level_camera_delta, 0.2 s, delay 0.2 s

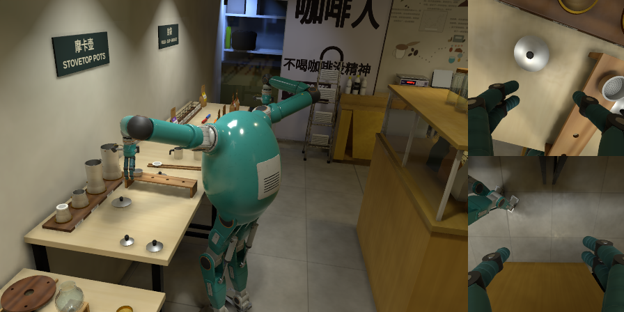R 226 626 2126, 1 100 -1, 11 0 99, 100, tips 0 -60 145, 12 58 146, -12 58 147. L -444 741 1494, 0 100 -2, -9 2 100, 74, tips 0 46 146, 12 -45 147, -12 -45 147. Base. Camera 1734, 2 39 92, 100 -5 0

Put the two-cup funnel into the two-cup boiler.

R500500500500500500501t500499500i500500500m500500500 L497511596499505500501t500500500i500500500m500500500
